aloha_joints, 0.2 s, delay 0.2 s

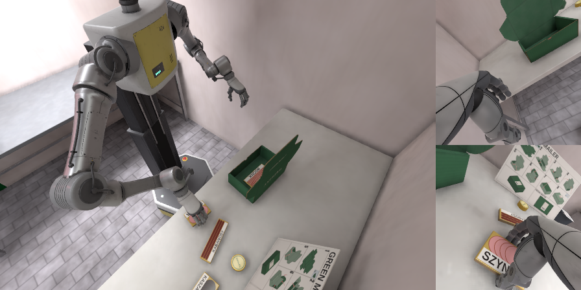R joints 25 66 -97 109 -14 -64 133, 401 -379 816, 1 -1 -100, 89 -46 1, 72, tips 11 6 134, 25 94 135, 7 94 135, -12 93 131. L joints -17 47 -32 139 6 -64 37, 371 273 961, 0 0 -100, -97 26 0, 69, tips 12 -8 134, 25 -93 135, 7 -94 136, -11 -94 131. Torso joints 921. Base. Camera 655 -650 1723, -27 58 -77, 93 37 -5
[-0.294, 0.827, -0.555, 2.420, 0.113, -1.112, 0.640, 0.67, 0.012, -0.008, 0.134, 0.025, -0.093, 0.135, 0.007, -0.094, 0.136, -0.011, -0.094, 0.131, 0.440, 1.146, -1.690, 1.898, -0.246, -1.115, 2.327, 0.69, 0.011, 0.006, 0.134, 0.025, 0.094, 0.135, 0.007, 0.094, 0.135, -0.012, 0.093, 0.131, 0.921, 0.000, 0.000, 0.000]

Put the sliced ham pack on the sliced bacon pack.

[-0.294, 0.827, -0.555, 2.420, 0.113, -1.112, 0.640, 0.67, 0.012, -0.008, 0.134, 0.025, -0.092, 0.135, 0.007, -0.094, 0.136, -0.011, -0.095, 0.131, 0.443, 1.160, -1.687, 1.919, -0.242, -1.121, 2.320, 0.54, 0.012, 0.019, 0.134, 0.025, 0.087, 0.135, 0.007, 0.089, 0.135, -0.012, 0.090, 0.131, 0.921, 0.000, 0.000, 0.000]
